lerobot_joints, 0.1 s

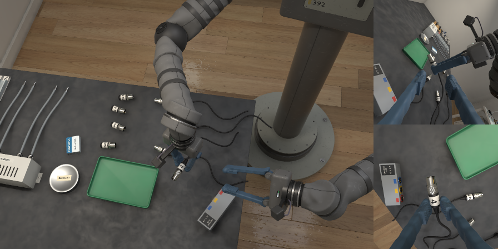R joints 62 34 -48 81 108 -134 92, 633 -276 137, 9 -2 -100, -17 -99 0, 17. L joints 61 13 -62 60 -71 59 -45, 650 -135 185, 4 -97 -26, -70 -21 68, 40. Camera 956 -63 1167, -38 -22 -90, -37 93 -7
{"right_j1.pos": 62.4, "right_j2.pos": 34.0, "right_j3.pos": -48.2, "right_j4.pos": 81.2, "right_j5.pos": 107.8, "right_j6.pos": -133.8, "right_j7.pos": 92.1, "right_grip.pos": 14, "left_j1.pos": 61.3, "left_j2.pos": 13.1, "left_j3.pos": -62.2, "left_j4.pos": 60.2, "left_j5.pos": -71.5, "left_j6.pos": 58.9, "left_j7.pos": -45.1, "left_grip.pos": 32}

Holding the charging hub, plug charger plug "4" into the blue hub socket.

{"right_j1.pos": 60.8, "right_j2.pos": 33.3, "right_j3.pos": -43.6, "right_j4.pos": 81.9, "right_j5.pos": 107.2, "right_j6.pos": -134.9, "right_j7.pos": 73.1, "right_grip.pos": 0, "left_j1.pos": 61.4, "left_j2.pos": 12.1, "left_j3.pos": -62.4, "left_j4.pos": 59.6, "left_j5.pos": -71.6, "left_j6.pos": 58.3, "left_j7.pos": -44.8, "left_grip.pos": 32}
